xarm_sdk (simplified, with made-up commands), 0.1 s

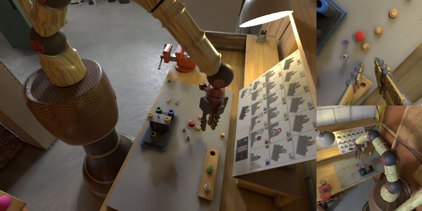R 553 -412 878, -1 1 -100, 100 5 -1, 29. Base. Camera 244 -775 1522, 17 65 -74, 94 -34 -8
arm.set_servo_cartesian([552.9, -412.5, 877.5, -179.5, -0.6, 93.1])
arm.set_gripper_position(185)
base.move(0.0, 0.0, 0.0)

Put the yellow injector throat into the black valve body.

arm.set_servo_cartesian([592.0, -433.6, 859.3, -179.8, 0.0, 115.6])
base.move(0.1, -0.1, 0.0)
